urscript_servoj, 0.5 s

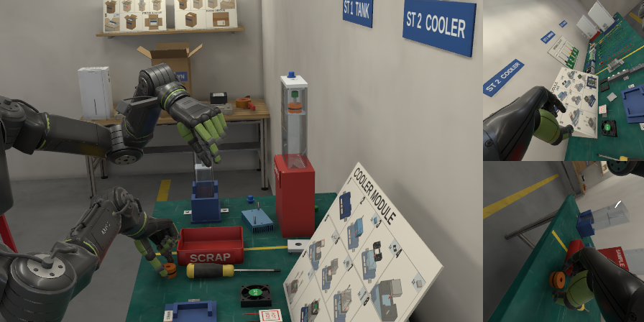R joints 65 5 -88 98 40 -55 -2, 405 177 804, 44 2 -90, -4 100 0, 28, tips 15 17 124, 15 76 125, 6 44 75, -10 40 66, -21 39 60. L joints 56 46 -28 116 68 -71 -5, 519 156 1053, 42 -15 -89, -55 74 -39, 16, tips 15 -25 124, 15 -68 125, 6 -44 75, -10 -40 66, -22 -39 59. Torso joints 357. Base. Camera 712 -889 1389, -12 94 -31, 99 11 -3
servoj([1.1281, 0.0848, -1.5367, 1.7084, 0.7004, -0.9634, -0.0364]) # right
rq_move(181) # right
set_thumb([0.015, 0.017, 0.124]) # right
set_index([0.015, 0.076, 0.125]) # right
set_middle([0.006, 0.044, 0.075]) # right
set_ring([-0.010, 0.040, 0.066]) # right
set_little([-0.021, 0.039, 0.060]) # right
servoj([0.9796, 0.7958, -0.4962, 2.0164, 1.1932, -1.2353, -0.0823]) # left
rq_move(213) # left
set_thumb([0.015, -0.025, 0.124]) # left
set_index([0.015, -0.068, 0.125]) # left
set_middle([0.006, -0.044, 0.075]) # left
set_ring([-0.010, -0.040, 0.066]) # left
set_little([-0.022, -0.039, 0.059]) # left
set_torso([0.357])
set_base([0.000, 0.000, 0.0000])

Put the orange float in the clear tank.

servoj([1.1207, 0.0856, -1.5406, 1.7032, 0.6931, -0.9561, -0.0380]) # right
rq_move(201) # right
set_thumb([0.015, 0.023, 0.124]) # right
set_index([0.015, 0.071, 0.125]) # right
set_ring([-0.010, 0.040, 0.067]) # right
set_little([-0.021, 0.040, 0.060]) # right
set_index([0.015, -0.069, 0.125]) # left
